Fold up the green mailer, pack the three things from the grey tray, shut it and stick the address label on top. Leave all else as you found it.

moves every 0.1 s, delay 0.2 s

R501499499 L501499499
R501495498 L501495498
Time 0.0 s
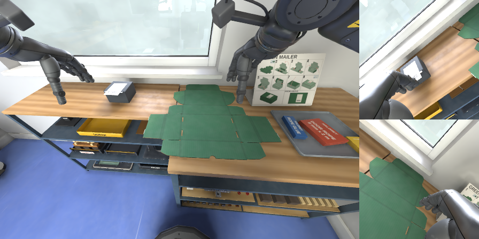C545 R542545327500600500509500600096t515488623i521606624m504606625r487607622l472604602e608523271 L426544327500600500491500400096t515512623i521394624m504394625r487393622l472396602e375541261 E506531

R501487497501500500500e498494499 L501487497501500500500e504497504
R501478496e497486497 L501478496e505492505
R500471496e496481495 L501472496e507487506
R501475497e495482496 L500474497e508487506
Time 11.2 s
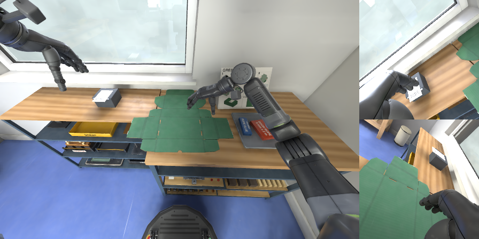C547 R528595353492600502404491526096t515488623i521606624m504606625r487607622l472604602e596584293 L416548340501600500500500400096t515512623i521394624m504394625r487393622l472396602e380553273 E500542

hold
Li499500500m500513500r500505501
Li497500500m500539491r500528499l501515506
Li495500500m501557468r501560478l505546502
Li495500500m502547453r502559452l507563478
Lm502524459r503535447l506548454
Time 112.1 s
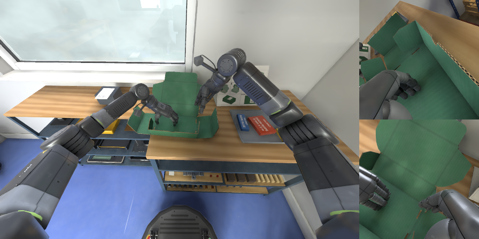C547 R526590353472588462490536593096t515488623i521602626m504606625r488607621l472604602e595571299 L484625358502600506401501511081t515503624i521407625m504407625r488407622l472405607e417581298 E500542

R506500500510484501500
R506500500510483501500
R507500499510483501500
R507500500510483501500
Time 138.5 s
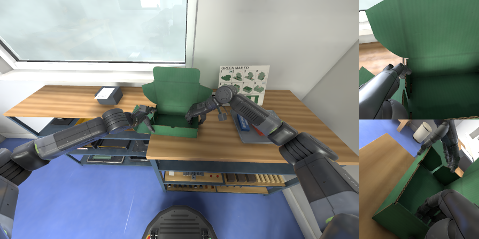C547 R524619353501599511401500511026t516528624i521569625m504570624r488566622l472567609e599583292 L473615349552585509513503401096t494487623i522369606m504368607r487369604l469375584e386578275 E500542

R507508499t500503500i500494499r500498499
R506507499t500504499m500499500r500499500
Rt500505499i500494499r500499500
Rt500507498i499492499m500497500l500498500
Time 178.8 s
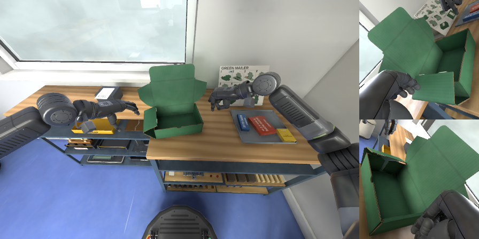C547 R547594354481598511417478552000t521544580i518546624m506543574r490540566l477539560e619577277 L447594335516596521438526426083t515502624i521404625m504404625r488403621l472403606e370564253 E500542

R522499502
hold
hold
hold
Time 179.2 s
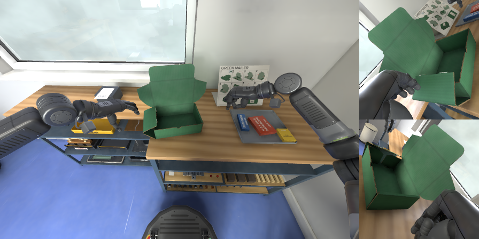C547 R561594356477596513416473547000t521544580i518546624m506543574r490540566l477539560e622577273 L447594335516597520438526426083t515502624i521404625m504404625r488403621l472403606e370564252 E500542

hold
L500499498
hold
hold
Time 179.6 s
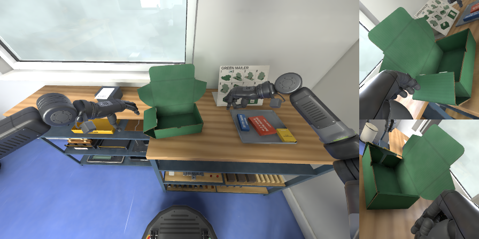C547 R561594356477597513416474547000t521544580i518546624m506543574r490540566l477539560e622577273 L447594335516597520438526426083t515502624i521404625m504404625r488403621l472403606e370564252 E500542

hold
Rt500501502i499505501m500500501
Rt499499517i498519505m500501512r500499505l500500501
Rt497482538i497539504m499511532r499502526l501497514
Rt494454541i501549501m498540547r497529551l499510538
Rt496449526i502541497m498559538r496557549l495543546
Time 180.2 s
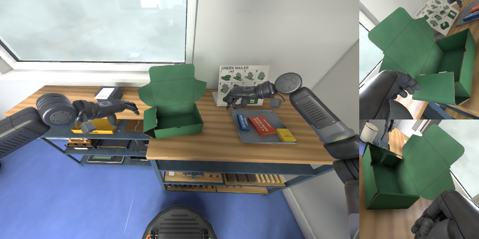C547 R561594356477597513416474547000t520544590i516555627m506543581r490539569l477539561e622577273 L447594335516597520438526426083t515502624i521404625m504404625r488403621l472403606e370564252 E500542

Rt498461507i505526496m499552519r498558529l494566527
Rt500482498i504512497r500541505l496551507
Rt500493498m500510499r501516498l499528494
Rr500509498l500509496
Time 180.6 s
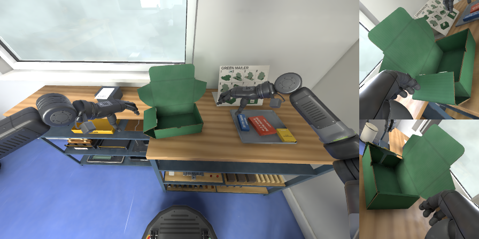C547 R561594356477597513416474547094t516492624i519602625m504601626r487594624l473588608e622577273 L447594335516597520438526426083t515502624i521404625m504404625r488403621l472403606e370564252 E500542

hold
Rr500503500
Rt500499500
hold
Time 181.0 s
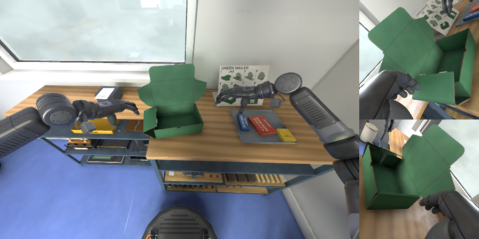C547 R561594356477597513416474547096t515488623i521605624m504607625r487607621l472604603e622577273 L447594335516597520438526426083t515502624i521404625m504404625r488403621l472403606e370564252 E500542

hold
R480500501500492497500t500508502i500496501m500496500r500496500l500497502 L500499501501503498500t500496500i500505500m500504500r500505500
R461501502500485494500t500505501i500495501m500495500r500495500 L499500504503506496500t500490500i500510500m500510500r500510500l500505502
R449501503500481493500t500505501i500495501m500495500r500495500l500497502 L498501507504508494500t500488500i500513500m500513500r500513500l500507503
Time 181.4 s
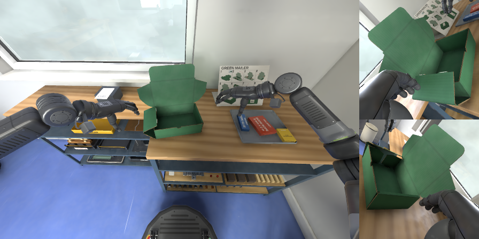C547 R558594356478597512414475545096t515489623i521604625m504606625r487606622l472603603e620577275 L447594335518596520437527427082t515502624i521405625m504405625r488404621l472403606e370564252 E500542

R450501503500481493500t500503500i500497500m500495500r500495500l500497501e466495535 L498500507505508494500t500488500i500513500m500512500r500513500l500507503
R450500503501481493500t500506501i500498500m500499500r500497500e464492534 L500499506505508494500t500489500i500512500m500512500r500512500l500510501
R451500502501481493500t500501500m500498500 L500499506505508495500t499490500i500510500m500511500r500511500l500512501
R451501502501481493500 L500500507504508495500t499491500i500505500m500505500r500505500l500511500
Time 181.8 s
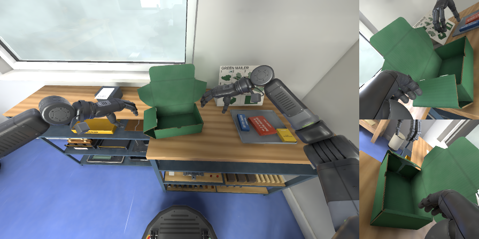C547 R538595358485599507403484520088t515496624i521598626m504600625r487600622l473597606e606576290 L447594338528593524432536436052t516487625i521421625m504420625r488420621l473412610e370565251 E500542

R451502503500482493500 L500499507504508494500t500498500i500503500m500504500r500503500l500503500
R452507503501482493500 L500500506504508494500t500497500l500503500
R456515502501483494500 L500500506505508494500i500502500m500501500l500503500
R470532501501489496500 L500500506504508495500t501492499i500505500m500502500
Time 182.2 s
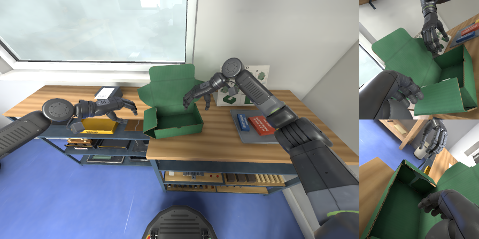C547 R518597359494600505400494493088t516495624i521598626m504599625r487599622l473595607e587572301 L448594342538589525429546447039t515481625i521427625m504427625r488426621l472422610e371569252 E500542

R486546500500495498500 L501500507504508495500t500499500i500501500m499500500
R497556500e493523495 L502499507504508495500i500499500
R500554500e495521494 L502500507504508495500m500499500
R500540499 L500500507504507495500
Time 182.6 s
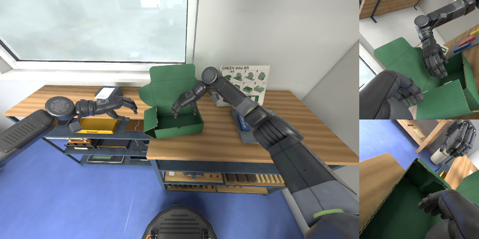C547 R510615359498600504402499482088t516495624i521598626m504599625r487599622l473595607e578577303 L448595345548584525427554458034t515477624i521429625m504428625r488427621l472425610e374574255 E500542

R500523498 L500500506505508494500
R502509497501502500500 L500500506505508494500
R507507495500504500500t499502500 L501501507504508495500
R511507493499505500500 L501500509504508495500
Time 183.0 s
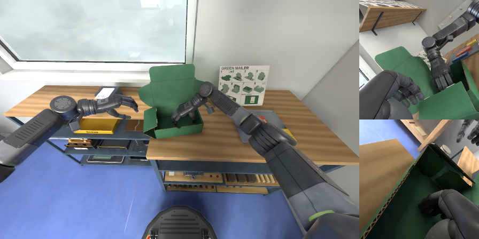C547 R509625360497600506401498483090t515493624i521598626m504598625r487599622l473595607e577582302 L448595348557578525428562470036t515479625i521428625m504427625r488427621l472425610e378581259 E500542

R514507491499506500500t503502501m501499501 L501500508504508495500
R516507489499508500500t506500501 L501499507504508495500
R516507488499509500500t508500501 L501499507504508495500
R516507488499509500500t509500501m502495501 L501499507504508495500
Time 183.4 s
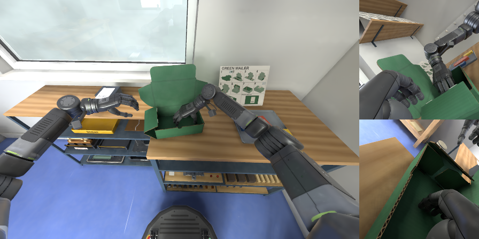C547 R513625357498600506400499491089t509496624i521599625m503602625r487599622l473595607e584584299 L448595351565572522430569482036t515479625i521428625m504427625r488427621l472425610e383586265 E500542

R515507488498508500500t508501501m501498500 L501500507504507495500
R511510491t506506502i500497501 L501500505
R506514495t505508502i500496501m500497501 L501500501501502499500e502498504
L501499499
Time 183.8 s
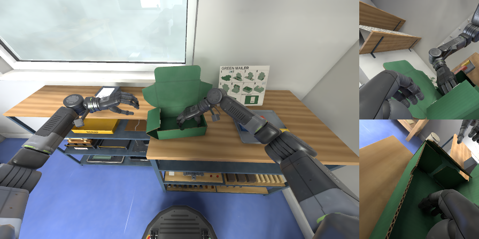C547 R517625354499600507400499500089t510496624i521598626m504602625r487599622l473595607e590586295 L448596354572567519434574492036t515479625i521428625m504427625r488427621l472425610e388589271 E500542

Rt506510502i500495501m500497501
R504515497t506511502i500494501
Rt506512502
hold
hold
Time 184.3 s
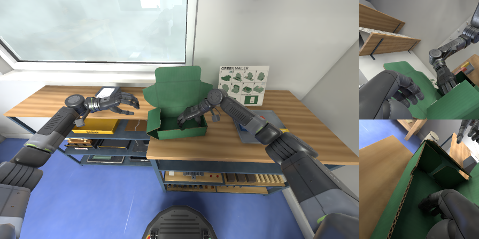C547 R517625354498600507400498501089t509496624i521598626m504602625r487599622l473596607e590586296 L448596354572566519434574493036t515479625i521428625m504427625r488427621l472425610e388588272 E500542

L501499501
L501499502
hold
L502499502
Rt506511502i500495501
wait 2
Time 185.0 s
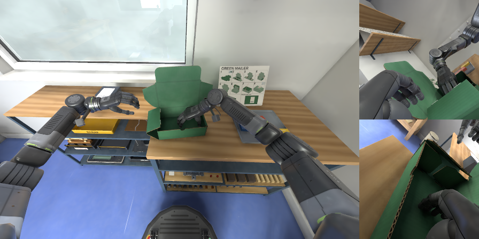C547 R517625354498600507400498501089t509496624i521598626m504602625r487599622l473596607e590586296 L448595355572566519434574493036t515479625i521428625m504427625r488427621l472425610e389588272 E500542

L500511494501497495500
Rt506510502 L500521487501494491500
L500527483501492488500e502534468
L504524485502493488500e510537472
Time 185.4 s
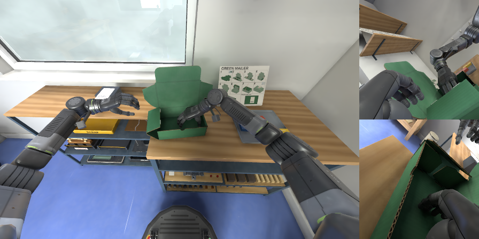C547 R517625354498600507400498501089t509496624i521598626m504602625r487599622l473596606e590586296 L448600352575562522439578491036t515479625i521428625m504427625r488427621l472425610e388592267 E500542

L518518493502498491500e519531489
L532509501501504494500
R504515497498501500500 L536503505500506497500
L531501505500506500500
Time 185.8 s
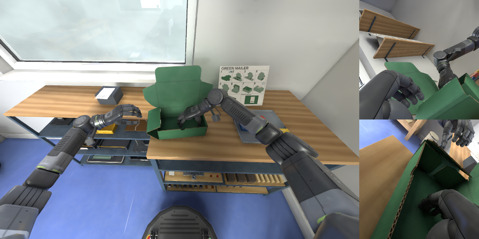C547 R517625354498600507400498501089t509496624i520598626m504602625r487599622l473596606e591586296 L455606349582550526450586491036t515479625i521428625m504427625r488427621l472425610e395604262 E500542

L526499504500504502500
L524499503499503504500
L523498503499502505500
L521498503499501507500
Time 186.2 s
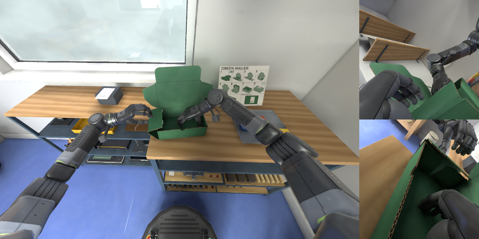C547 R517625354498600507400498501089t509496624i521598626m504602625r487599622l473596606e590586296 L466607350583552521448585494036t515479625i521428625m504427625r488427621l472425610e399605268 E500542

L517498502499500507500
L513498501500499507500e495492505
L508499501
L504499501500500502500
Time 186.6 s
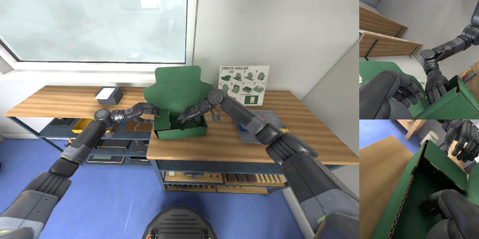C547 R517625354498600507400498501089t508496624i521598626m504602625r487599622l473597606e590586295 L473607351578560520440580493036t515479625i521428625m504427625r488427621l472425610e399603270 E500542

hold
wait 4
L502501500
L503501500t501499499
hold
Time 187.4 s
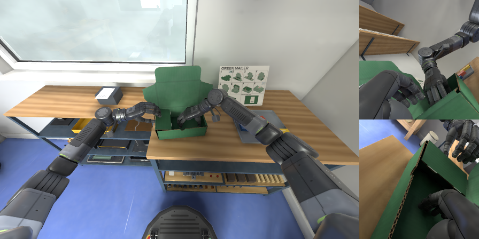C547 R517625354498600507400498501089t508496624i521598626m504602625r487599622l472597606e590586295 L473606351577561520439579493037t515479625i521428625m504427625r488427621l472425610e399602271 E500542

hold
Lt501499500
hold
L502499501499500502500
L503499502499499506500
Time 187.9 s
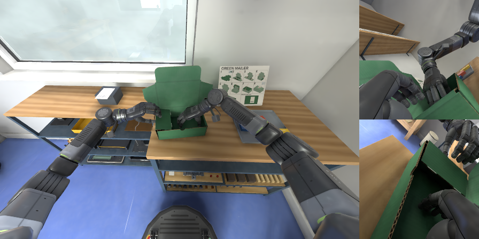C547 R517625354498600507400498501089t508496624i521598626m504602625r487599622l472597606e590586295 L474607351577561520439579493037t515479624i521428625m504427625r488427621l472425610e399602271 E500542

L505499502499499511500
L507500501498500516500t501499501
L507502501498500518500
L507503501498500519500
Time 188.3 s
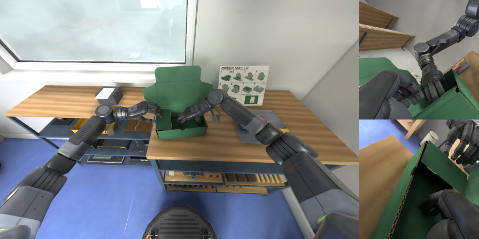C547 R517625354498600507400498501089t508496624i521598626m504602625r487599622l472597606e591586296 L475607351567572519428569492036t515479624i521428625m504427625r488427621l472425610e397598273 E500542

L506504501498500519500
L507503501498500519500t500499500
L507504501497500520500
L507504501497500520500e502477518
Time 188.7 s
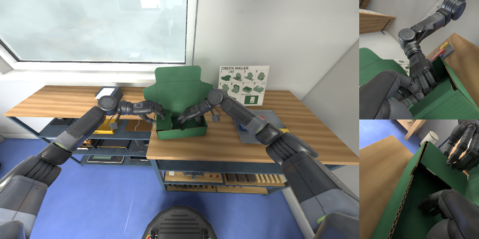C547 R517625354498600507400498501089t508496624i521598626m504602625r487599622l472598606e590586295 L476609351545588516412547490036t516479625i521428625m504427625r488427621l472425610e395589279 E500542

L506506501498500519500e505479518
L506508501498500519500t500499499
L507510501498500519500
L506512501498500520500
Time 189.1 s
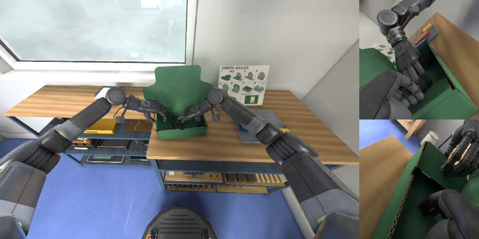C547 R517625354498600507400498501089t509496624i521598626m504602625r487599622l472598606e590586295 L477612351520597513403521489036t515479625i521428625m504427625r488427621l472425610e397581286 E500542

L504510501498500516500
hold
L501501501500500502500
Lt499499500
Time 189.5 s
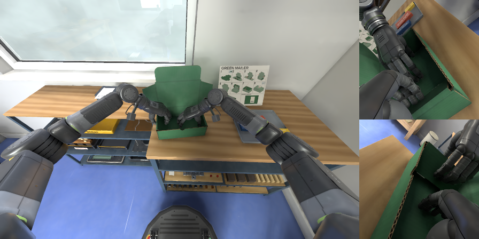C547 R516625354498600507400498501089t509496624i521598626m504602625r487599622l472598606e590586295 L478616352499599510401500488037t515479624i521427625m504427625r488427621l472425610e402577291 E500542

hold
L501500500t499500500m500502500r500502500l500502500
L500502500m500504500r500504500l500504500
L498504500m500504500r500504500
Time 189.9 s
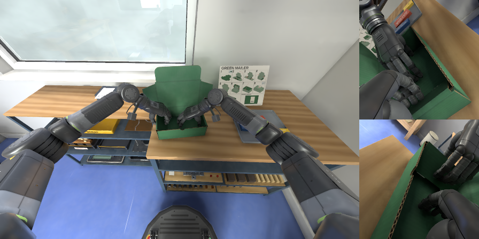C547 R517625354498600507400498501089t508496624i521598626m504602625r487599622l472598606e590586295 L478616352499599511401500488037t515479624i521428625m504428625r488427621l472425610e402577291 E500542

L497506500t500499500m500499500r500505500l500504500
R503511497498500500500 L497506500t501492499i500504500m500500499
R501496498498497500500 L497506500t501493499
R498477499498495500500 L496505500t501494499m500502500l500502500
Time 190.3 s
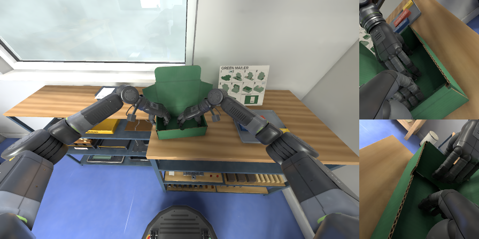C547 R517625354498600507400498501089t509496624i521598626m504602625r487599622l472598606e590586295 L477618351499599511401500488035t515478624i521428625m504429625r488433621l472430610e402578291 E500542

R493459500500494501500t504507501 L496504499t500495499i500503499m500502500r500502500l500503500
R492450499501494501500t501491499i500505499e495475512 L496504498t500495499i500504499m500503500
R493452495501498503500 L497505497t500494499i500504499r500502500
R495455492501502505500 L497505498t500495499i500504499m500502500l500501500
